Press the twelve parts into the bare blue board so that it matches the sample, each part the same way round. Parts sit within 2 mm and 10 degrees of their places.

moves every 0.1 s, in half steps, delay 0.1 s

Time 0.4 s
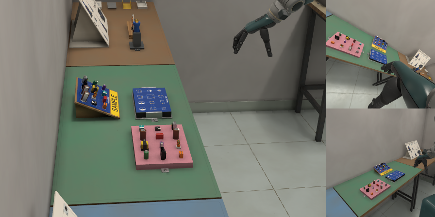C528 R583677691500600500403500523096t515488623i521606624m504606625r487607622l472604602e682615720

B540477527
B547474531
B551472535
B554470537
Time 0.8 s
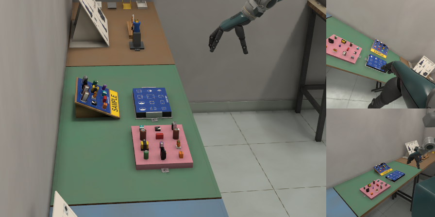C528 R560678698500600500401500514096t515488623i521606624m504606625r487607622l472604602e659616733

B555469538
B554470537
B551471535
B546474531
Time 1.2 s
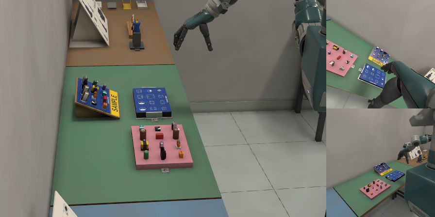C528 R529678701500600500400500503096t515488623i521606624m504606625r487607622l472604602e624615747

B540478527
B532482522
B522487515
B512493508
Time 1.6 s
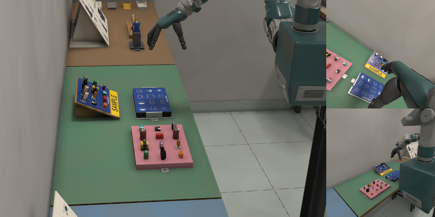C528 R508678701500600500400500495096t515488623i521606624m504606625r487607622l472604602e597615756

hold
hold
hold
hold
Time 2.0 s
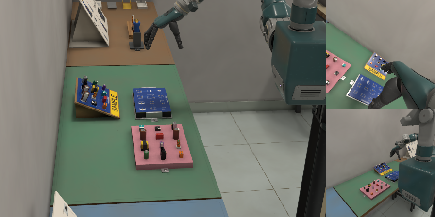C528 R506678701500600500400500494096t515488623i521606624m504606625r487607622l472604602e593615757

hold
hold
R503498497
hold
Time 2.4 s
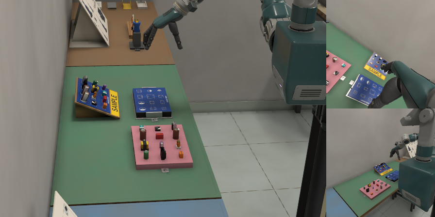C528 R506678701500600500400500494096t515488623i521606624m504606625r487607622l472604602e592615757

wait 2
R501496498
R501484498e500490503
R503470497e500474503
R503464497e500468503
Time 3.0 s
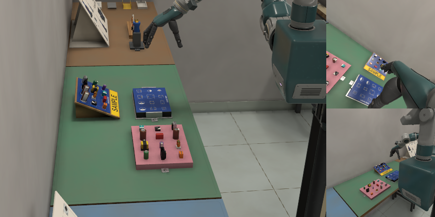C528 R506675702500600500400500495096t515488623i521606624m504606625r487607622l472604602e592614757

R503474497e500478503
Re500492503
hold
hold
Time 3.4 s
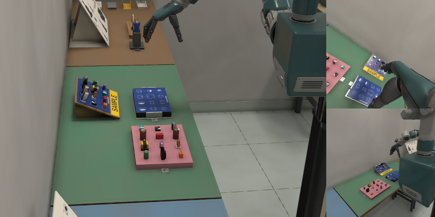C528 R506671701500600500400500495096t515488623i521606624m504606625r487607622l472604602e592608757

hold
R503496497
hold
Ri501500500r500489501l500498501
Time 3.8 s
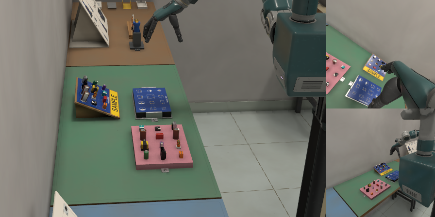C528 R506671701500600500400500494096t515488623i521606624m504606625r487607622l472604602e592608757

Ri502500500m501500500r500458494l502476507
Rm502500500r502437467l506446496
Ri502500500m502500500r503449447l507439468
Rr502476456l505461455
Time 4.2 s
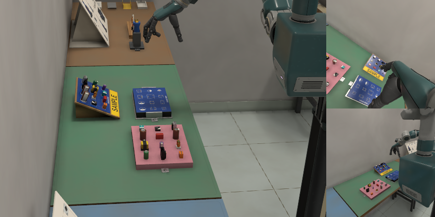C528 R506671701500600500400500495096t515488623i523605624m505606625r488563614l474577609e592608757

Rr501496479l501489465
Rl500501483
Rr500500498
R501500498r500501496l501500497
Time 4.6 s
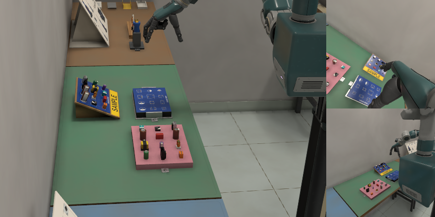C528 R506671701500600500400500495096t515488623i524605624m506606625r490539570l478539562e592608757

R500500500502498501500
R496500505503496505500r500500498
R491500511504494508500r500500499e508510506
R486502514505490512500e510508506
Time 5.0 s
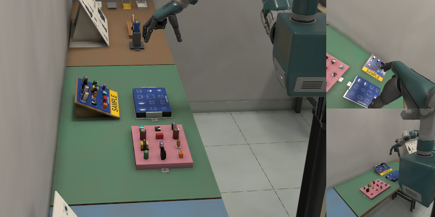C528 R505671702498600501400498492096t515488623i524605624m506606625r490540567l479539560e592609757

R483504517508488515500e512512507
R480506520510486516500e512516510
R479506525513482519500e514518512
R478508526515478523500e515520513
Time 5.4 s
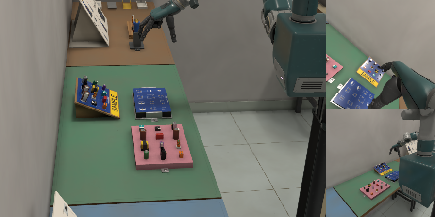C528 R500673707486599507402488482096t515488623i524605624m506606625r490540566l479539560e594611758

R478510526516476524500e517522514
R480514527521472525500e515526513
R482516524525468526500e515528513
R488520521527464527500e520528514
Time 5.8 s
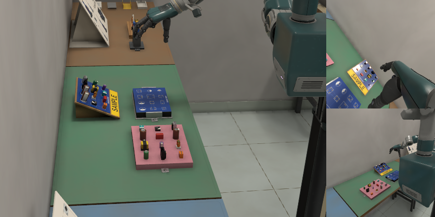C528 R494675714467593516411475461096t515488623i524605624m506606625r490540566l479539560e598615761

R493526515528460529500e520530514
R498530509531456528500e517534514
R500528500535452530500e518538515
R496514489539450538500
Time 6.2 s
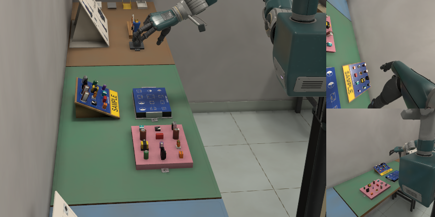C528 R491681718443579521435471430096t515488623i524605624m506606625r490540566l479539560e601621764

R490496478544448547500
R487486466549448551500
R489486451552448554500
R490488437555446559500
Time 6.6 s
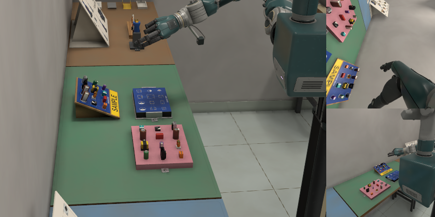C528 R488679714416552516470482406096t515488623i524605624m506606625r490540566l479539560e603634767

R496490424557444563500
R502492410558442564500
R507494399558440567500
R514500389562440570500e448558493
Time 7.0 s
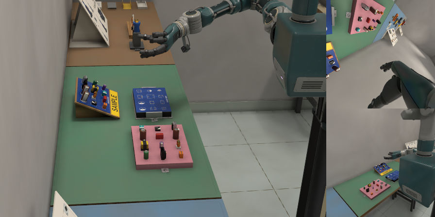C528 R487676694401501484516526405096t515488623i524605624m506606625r490540566l479539560e598648769

R523502386562438573500e439540488
R529508384562436575500e435532484
R538518386562436578500e431528479
R543528393562436578500e430518475
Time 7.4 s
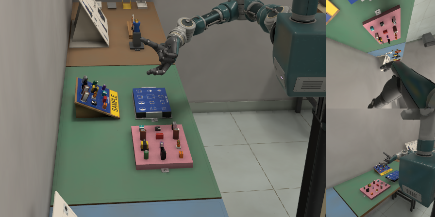C528 R493676668430471435524577440096t515488623i524605624m506606625r490540566l479539560e586659766

R544536407562434578500e431502476
R541544420564434577500e429494472
R535548436564436577500e432486469
R528552451563438574500e435480466
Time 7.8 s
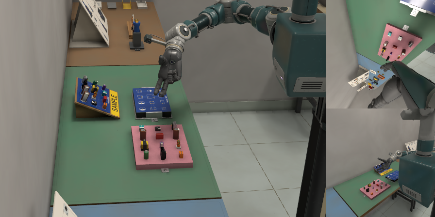C528 R504686647486485402488598487096t515488623i524605624m506606625r490540566l479539560e570660760

R520552467563440571500e440468468
R508550481561442567500e445466467
R497546495561444564500e449460465
R486540507559446560500e456458466
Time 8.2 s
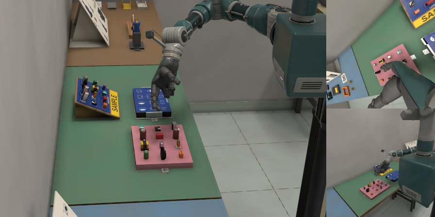C528 R508699641526535410438578512096t515488623i524605624m506606625r490540566l479539560e557655753

R477530518557450556500e461456465
R471522522557456550500e468454470
R465512526554462548500e472456468
R463504526551466542500e476460472
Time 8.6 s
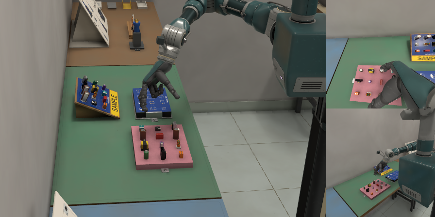C528 R503707647529579446409540510096t515488623i524605624m506606625r490540566l479539560e548645746

R464496527547470537500e481464473
R465490526543474533500e487462478
R468488523537478528500e490466481
R473486519530482523500e493472484
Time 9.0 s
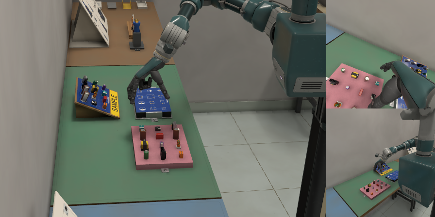C528 R495707654515596477401515499096t515488623i524605624m506606625r490540566l479539560e544636740

R477488515526486519500e495478488
R483488511518490515500e498484493
R489492507512494510500
R497496503
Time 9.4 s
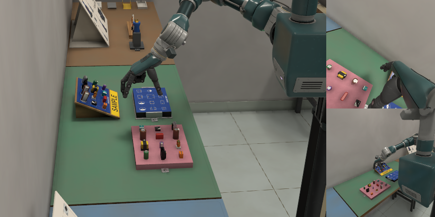C528 R488704659501600498401501489096t515488623i524605624m506606625r490540566l479539560e542631737

hold
R501498498500500500500
hold
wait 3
R505498497
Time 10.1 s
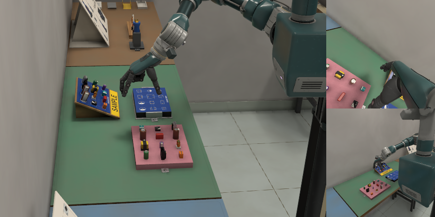C528 R488704659500600500401500488096t515488623i524605624m506606625r490540566l479539560e542630736

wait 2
R503500497
hold
Rt500502501i500495501m500498500
Rt500507501i500489501m500492500
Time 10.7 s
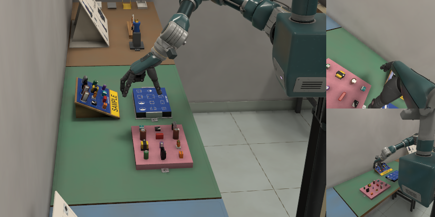C528 R488704659500600500401500488096t515488623i524605624m506606625r490540566l479539560e542630736

Rt500511501i500486501m500488500
Rt500512501i500488500m500488500
Rt500512500i500489500m500488500
Rt500512500i500489500m500488500
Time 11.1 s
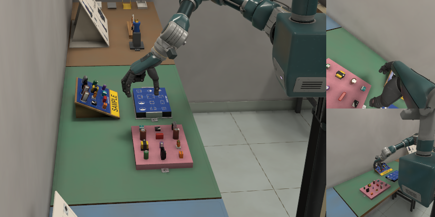C528 R488704659500600500401500488079t515499624i524591626m506595625r490540566l479539560e542630736

Rt500512500i500489500m500488500
Rt500512500i500489500m500488500
Rt500511500i500488500m500488500
Rt500510500i500493500m500488500
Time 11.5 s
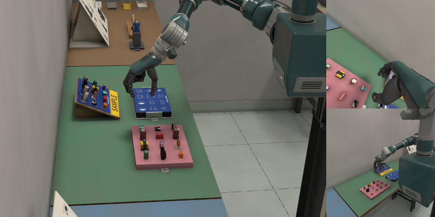C528 R488704659500600500401500488047t515515625i524575626m506578625r490540566l479539560e542630736

Rt500510500i500494500m500495500
Rt500504500m500495500
Rt500504500i500497500m500497500
Rt500502499i500497499m500498499
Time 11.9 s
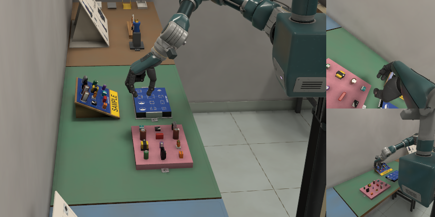C528 R488704659500600500401500488030t515524625i524568626m506570625r490540566l479539560e542630736

Rt500509498i499495499m500496499r500500498l500500498
Rt500501500i500499500m500499500r500500499l500500499
Rt500506499i500498499m500497499r500500499l500500499
R503502497t500497501i500503501m500501501r500500501l500500501
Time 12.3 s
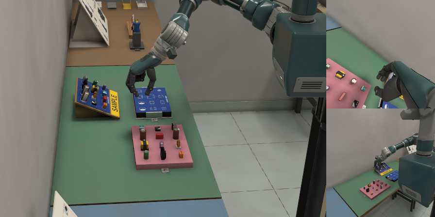C528 R488704659500600500401500488021t515529624i524564625m506566625r490540565l479539559e542630736

R503504497
R503508497
R501510498i500501500
R503514497
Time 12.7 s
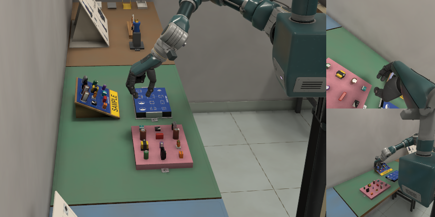C528 R488706659500600500401500488024t515527624i523567626m506567626r490540566l479539559e542631736

R501518496
R501522496
R503524497
R503526497
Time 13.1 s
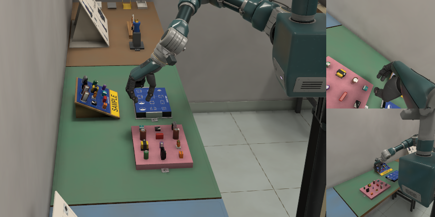C528 R488710658500600500401500488025t515527624i523567626m506567626r490540566l479539560e541633735

R501530496502498501500
R501532496
R502534494
R503536497
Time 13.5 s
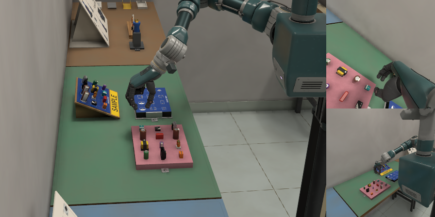C528 R488716658500600500401500488025t515527624i523567626m506567626r490540566l479539560e539637734

R501536498
R501534498
R503530497
R503524497
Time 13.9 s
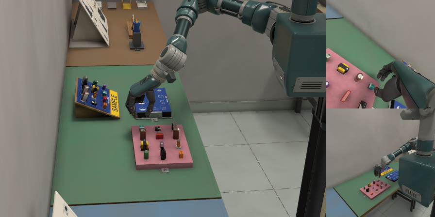C528 R488725658500600501401500488025t515527624i523567626m506567626r490540566l479539560e537641733

R503522497e495506496
R501516498
R501510498
hold
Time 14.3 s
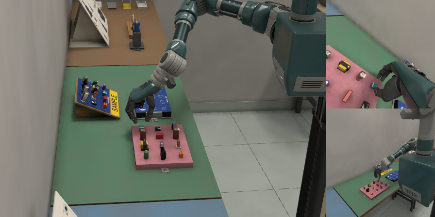C528 R488729657500600500401500488025t515527624i523567626m506567626r490540566l479539560e536643732

R504502498
hold
hold
R501498498
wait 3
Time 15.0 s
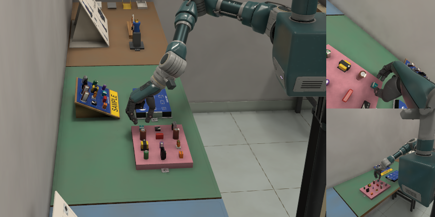C528 R488729657500600500401500488025t515527624i523567626m506567626r490540566l479539560e536644732

R501504498
R501510498499500502500
R504516498
R503522500
R503524497
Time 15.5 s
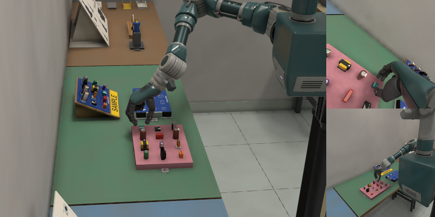C528 R488731657499600500401499488025t515527624i523567626m506567626r490540566l479539560e536645732

R503520497t500503500i500496500m500497500
R501512498t500505500i500494500m500494500
R501506498t500505500i500494500
R501502498t500504500i500494500m500494500
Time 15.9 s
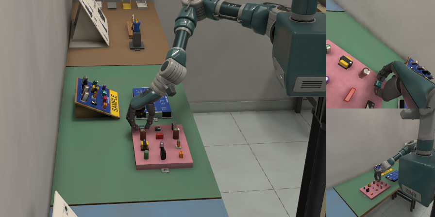C528 R488736657499600500401499488020t515529624i523564626m506564626r490540566l479539560e536648731

Rt500504500i500494500m500494500
Rt500499500m500497500
Rt500505499i500498499m500498499
Rt501511497i499497498m500497498r500500498l500500498
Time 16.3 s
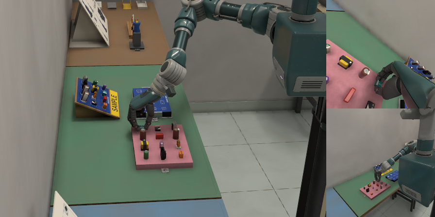C528 R488736657499600500401499488013t515531625i524559626m506559626r490540566l479539560e536649731

Rt501515495i499496498m500496497r500500497l501500497
Rt501513496i499495498
R501494498t501513496i499492498m500493497r500500497l501501497
R501486498t501511497r500500497
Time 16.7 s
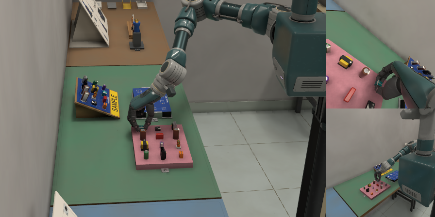C528 R488736658499600500401499488010t516534624i524559626m506560626r490540563l479539557e536649731

R503474503l500500498
R507462511r500500497l500500498
R511454533
R518454557t501513496r500501497l500501498
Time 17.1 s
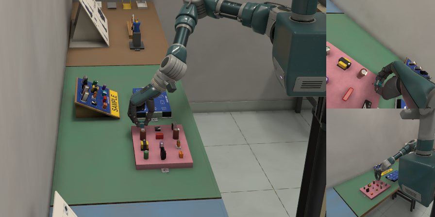C528 R488733658499600500401499488010t515533624i524558626m507559625r490540561l479540555e537646733

R524462583
R529474600
R531486609r500501499l500501498e603514583
R533496611
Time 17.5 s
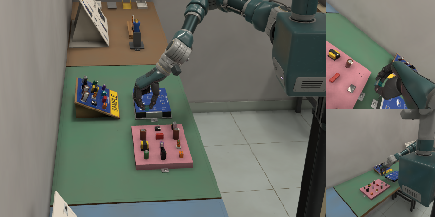C528 R493723676499600500401499488011t515533624i524559626m507558625r490540558l479541552e551642748

R531498609e617528569
R531500609r499501499e617530556
R530506611501500498500
R528512607
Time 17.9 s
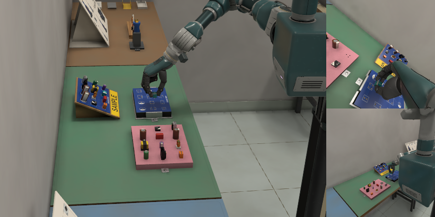C528 R499723701499600500401499488011t515533624i524559626m507558625r490541557l478542551e576648763

R525516589
R520520569
R512520542
R506518518
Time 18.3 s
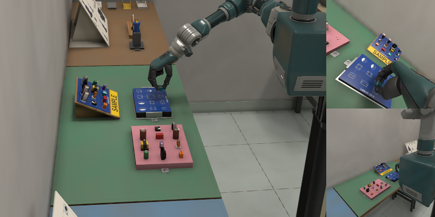C528 R504726721500600500401500488011t515533624i524559626m507558625r490542556l478542551e594651768

R502512504
hold
R504502498
hold
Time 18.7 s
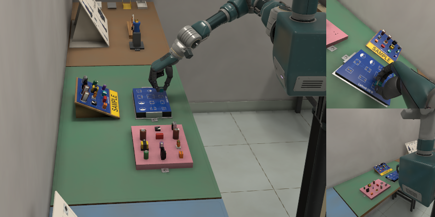C528 R505729724500600500401500488011t515533624i524559626m507558625r490542556l478542551e595651768

hold
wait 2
R500504500499498502500
R500506503497496503500
R500510503
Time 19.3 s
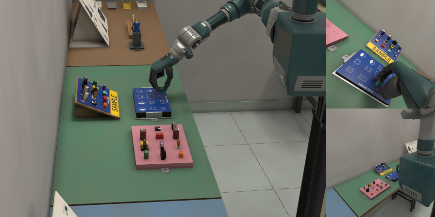C528 R505730724499600500401499487011t515533624i524559626m507558625r490542556l478542551e595651768

R502510501499498502500
R501510498t502513496i498492497m499494498r500501499
R501508498500498500500
R501506498
